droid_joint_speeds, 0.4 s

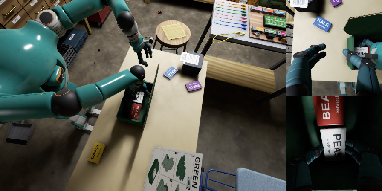R joints 128 18 -107 55 -61 71 56, 577 70 23, 0 0 -100, -100 0 0, 53, tips 0 -35 145, 12 35 147, -12 35 146. L joints 105 75 -60 107 -101 85 -35, 590 224 172, 43 -2 -90, -4 -100 0, 43, tips 0 31 146, 12 -29 147, -12 -29 147. Torso joints 387. Base. Camera 680 -261 769, -9 41 -91, 97 23 0

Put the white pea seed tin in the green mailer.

[-0.02, -0.01, 0.00, -0.01, -0.01, -0.01, 0.00, 0.55, 0.000, -0.051, 0.010, 0.000, 0.042, 0.006, 0.000, 0.042, 0.007, 0.00, 0.00, 0.00, 0.00, 0.00, 0.00, 0.00, 0.66, 0.000, 0.000, 0.000, 0.000, 0.000, 0.000, 0.000, 0.000, 0.000, 0.000, 0.000, 0.000, 0.000]
